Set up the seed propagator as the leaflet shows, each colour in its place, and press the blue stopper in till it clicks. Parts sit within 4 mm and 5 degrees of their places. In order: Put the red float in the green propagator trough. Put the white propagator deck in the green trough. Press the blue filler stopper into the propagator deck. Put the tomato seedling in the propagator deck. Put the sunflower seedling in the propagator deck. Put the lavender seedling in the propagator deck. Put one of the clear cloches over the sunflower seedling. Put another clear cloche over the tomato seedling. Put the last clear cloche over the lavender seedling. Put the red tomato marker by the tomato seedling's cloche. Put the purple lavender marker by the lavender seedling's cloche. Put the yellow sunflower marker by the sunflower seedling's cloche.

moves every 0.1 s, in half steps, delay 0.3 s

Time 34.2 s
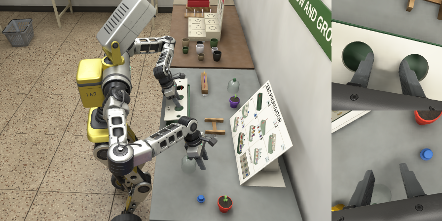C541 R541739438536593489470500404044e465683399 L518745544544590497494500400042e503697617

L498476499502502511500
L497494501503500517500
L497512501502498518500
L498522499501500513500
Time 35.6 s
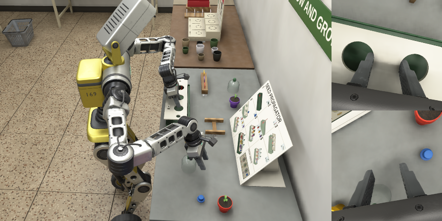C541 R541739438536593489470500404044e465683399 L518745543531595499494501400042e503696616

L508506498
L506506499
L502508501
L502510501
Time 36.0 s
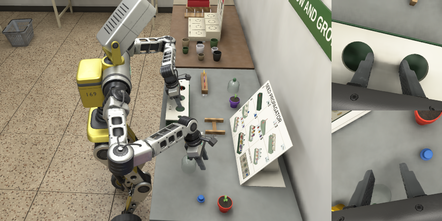C541 R541739438536593489470500404044e465683399 L520746544531595499494501400042e503697616

L500510500
L500510500
L500510500
L500510500
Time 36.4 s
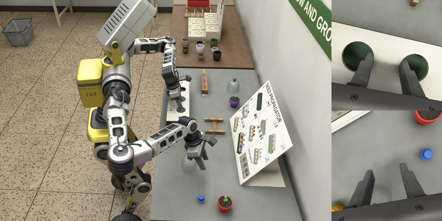C541 R541739438536593489470500404044e465683399 L521748543531595499494500400042e503698616

L500510500
L500510500
L499510502
L499510502
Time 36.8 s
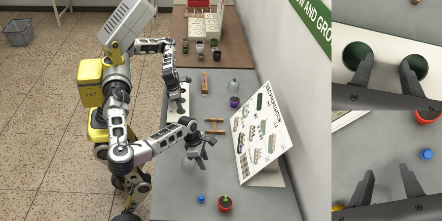C541 R541739438536593489470500404044e465683399 L521750543531595499494501400042e502699616

L500510500
L500510500
L498510499
L500510500
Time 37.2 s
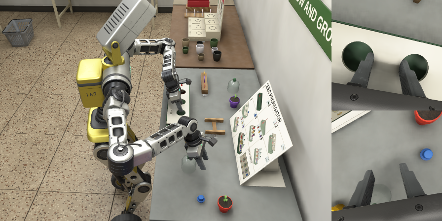C541 R541739438536593489470500404044e465683399 L521753544531595499494500400042e502700616

L500508500
L500506500
hold
hold
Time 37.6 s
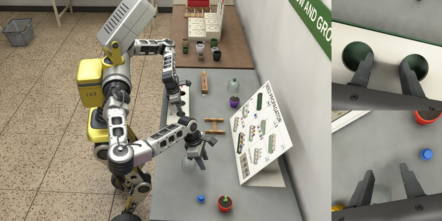C541 R541739438536593489470500404044e465683399 L521755543531595499494501400042e502702616

hold
L500500500500500500517
hold
hold
hold
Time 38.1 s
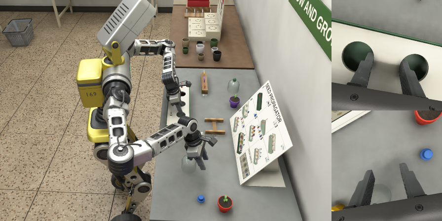C541 R541739438536593489470500404044e465683399 L521756543531595499494501400042e502702616

R498502496 L499496502
R495504487 L498488503
R489510473501500503500 L502474511
R483518457502502504500 L509462526500498500500
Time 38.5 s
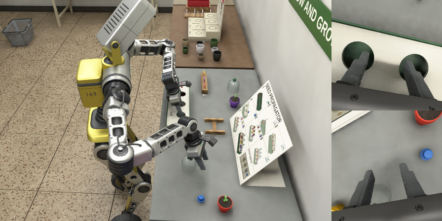C541 R541739438536593489470500404044e465682399 L521756544531595499494501400059e502702616

R477524441501502506500 L519456544500496500504
R471530428501502506500e452476496 L532454560499492497500
R473534426501502506500e460480499 L543454572499490497505
R479534438501502506500e476488500 L548456576501492498500
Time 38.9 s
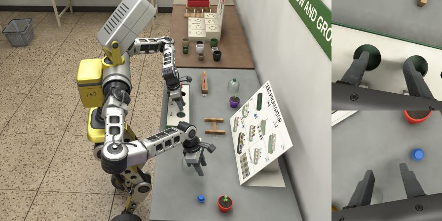C541 R538742431534594490470500405044e460680399 L522750548531595499495501400059e501699619

R487530458 L550458577501492498500
R497524476 L551460578499490497500
R499516490 L551460578499490497505
R501506498 L550460577501492498500
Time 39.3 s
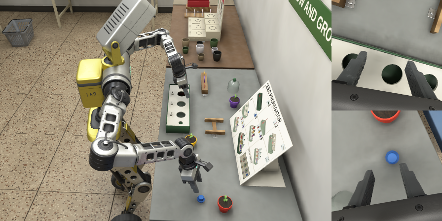C541 R533750415529595490468500405044e452675398 L533739565533594501503501400065e493691633

R500502500502500501500 L550462577501492498500
R500500500 L550460577501490496500
R502500501500500500500 L549460578501490496505
L550460577501492498500
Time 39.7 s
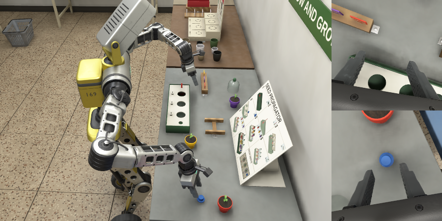C541 R533752414529595491468500405044e452675398 L545730582534594503509500400070e486686640

R500500500 L550460577501492498500
L550460577499492497500
L544464568499492497504
L536472558501492498500
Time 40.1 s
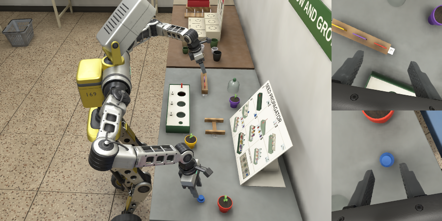C541 R533752414529595491468500405044e452675398 L554722597535593506515500401075e483684642

L527478542
L518484527501496498500
L510492514
hold
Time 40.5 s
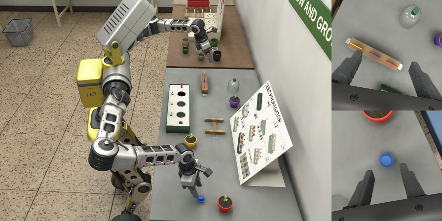C541 R533752414529595491468500405044e452675398 L563715611536593507521500402079e483681642

L502500501
L500500500
hold
R503504499
R506512499
R508522498
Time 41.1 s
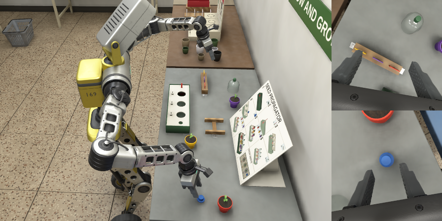C541 R533752414529595491468500405044e452675398 L565713614537593508522500402079e483681642

R511530498
R514532497
R512532496
R509528497
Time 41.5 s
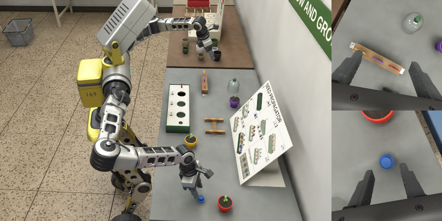C541 R534755414529595491468500405044e454676398 L565713614537593508522500402079e483681642

R507522497
R506514499
hold
hold
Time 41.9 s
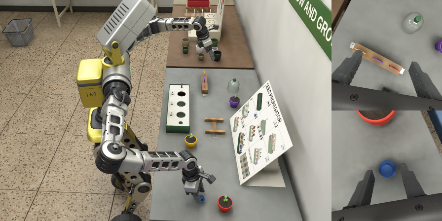C541 R536761413529595491468500405044e458679398 L565713614537593508522500402079e483681642

R498500499500500500466
hold
hold
hold
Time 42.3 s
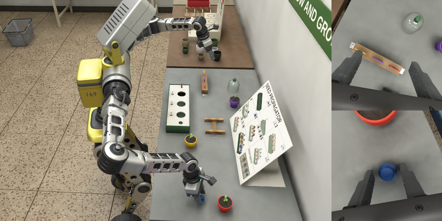C541 R537763413529595491469500405041e459680399 L565713614537593508522500402079e483681642

R500498500
R500490500
R501478503
R501460506
R499442512
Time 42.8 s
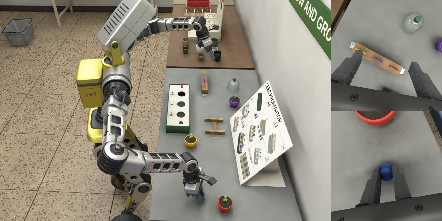C541 R537763413529595491469500405020e459680398 L565713614537593508522500402079e483681642

R495426528
R493420543500498500500
R492432555500490500500
R490450561500480500500
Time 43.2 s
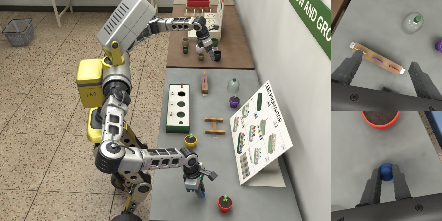C541 R537755414529595491468500405020e456678398 L565713614537593508522500402079e483681642

R490466561500472500500
R490476561500468500500
R491482564502466501500
R489486567502464501500
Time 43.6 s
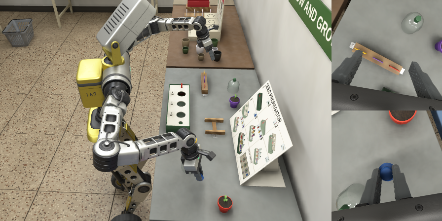C541 R535739427530595493479500402020e455677398 L565713614537593508522500402079e483681642

R488490572500464500500
R488494572500464500500
R488496576500464500500
R486498578500464500500
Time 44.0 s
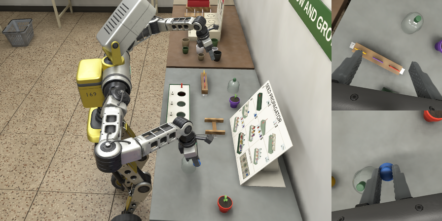C541 R533735442531595502505500400020e458678399 L565713614537593508522500402079e483681642

R487502580500466500500
R485506584502466501500
R484506585502464501500e559526516
R486506585500464500500
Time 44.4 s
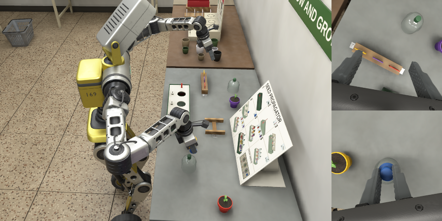C541 R530734456530595508529499404020e464682399 L565713614537593508522500402079e483681642

R485506586500466500500
R484508585502466501500
R484508585502464501500
R484508585500464500500
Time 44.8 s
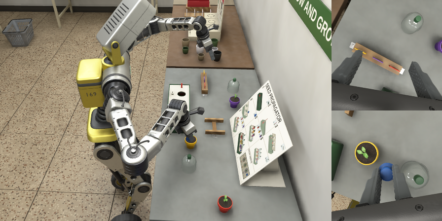C541 R527736477526595517556500417020e482690405 L565713614537593508522500402079e483680642

R483508583501466498500
R484510581501466498500
R483514575500466500500
R485518569502466501500e544518553
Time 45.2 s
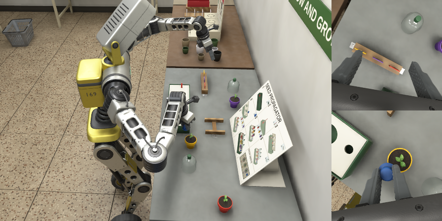C541 R524738496520595523576500435020e497697415 L565713614537593508522500402079e483680642

R488524557502474501500
R492528545501484498500
R495528525
R498522511500498500500
